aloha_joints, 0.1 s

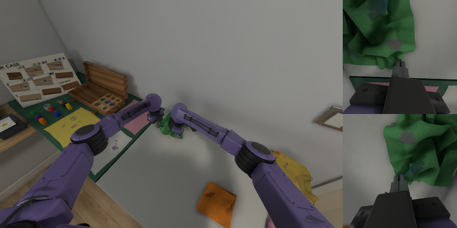R joints 69 5 101 61 -83 -105 11, 571 9 819, 5 -2 -100, 97 -23 5, 5. L joints 74 18 97 51 -74 -96 -64, 640 151 813, 2 -2 -100, -81 59 -3, 2. Torso joints 736. Base. Head 6 46. Camera 129 8 1454, 69 7 -72, 10 -100 0
[1.285, 0.323, 1.697, 0.898, -1.291, -1.679, -1.118, 0.02, 1.202, 0.087, 1.769, 1.060, -1.443, -1.830, 0.184, 0.05, 0.736, 0.000, 0.000, 0.000, 0.100, 0.799]

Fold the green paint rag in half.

[1.280, 0.313, 1.697, 0.877, -1.293, -1.675, -1.131, 0.00, 1.195, 0.072, 1.762, 1.022, -1.456, -1.802, 0.157, 0.09, 0.736, 0.000, 0.000, 0.000, 0.101, 0.799]
